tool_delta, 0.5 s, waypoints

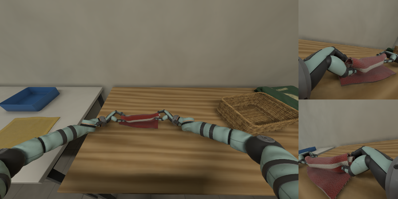R 45 513 438, -91 42 -1, -11 -23 97, 9, tips 15 30 103, 18 51 105, 3 52 106. L -163 513 430, 90 43 0, -10 22 -97, 10, tips 15 -22 105, 19 -44 106, 8 -46 105. Base. Head 0 30. Camera 543, 0 64 77, 100 0 0

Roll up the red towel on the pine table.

R528502485500499501491t502529485i499477489m501486494 L528492488500500499490t503461481i496526485m496512493 B500500500 E500501
